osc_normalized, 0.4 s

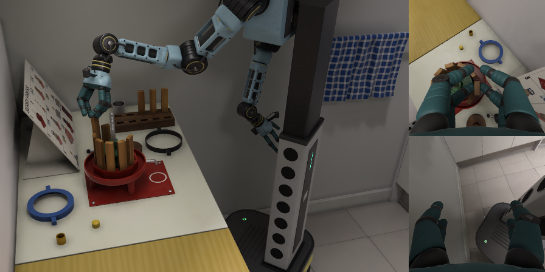R 45 -188 699, -51 -47 -72, -56 82 -13, 112, tips 19 -66 131, 19 66 131, -19 66 131, -19 -66 131. L 403 588 1089, -12 56 -82, 99 16 -4, 9, tips 19 13 131, 19 -12 131, -19 -11 130, -19 12 130. Base. Camera -548 1636 1857, 40 -76 -52, -88 -48 3

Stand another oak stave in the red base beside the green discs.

[0.000, 0.000, 0.000, 0.000, 0.000, 0.000, -1.00, 0.000, 0.000, 0.000, 0.000, 0.000, 0.000, 0.000, 0.000, 0.000, 0.000, 0.000, 0.000, 0.001, 0.004, -0.048, 0.000, 0.000, 0.000, 0.84, 0.000, 0.000, 0.000, 0.000, 0.000, 0.000, 0.000, 0.000, 0.000, 0.000, 0.000, 0.000, 0.000, 0.000, 0.000]
